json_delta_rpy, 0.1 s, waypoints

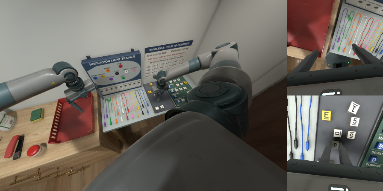R 382 -478 27, 0 0 -100, -37 -93 0, 25. L 560 -21 222, 0 0 -100, 0 -100 0, 128. Base. Camera 109 -52 751, 43 -39 -81, -67 -74 0

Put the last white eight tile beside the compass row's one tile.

{"right": {"position": {"x": -2.8, "y": -2.8, "z": 21.8}, "rotation": {"roll": 0.1, "pitch": 0.1, "yaw": -0.5}, "grip": 0.00}, "left": {"position": {"x": 0.0, "y": 0.5, "z": -0.3}, "rotation": {"roll": -0.1, "pitch": -0.1, "yaw": 0.0}}, "base": {"forward": -0.5, "left": -0.5, "turn_left": 0.0}}
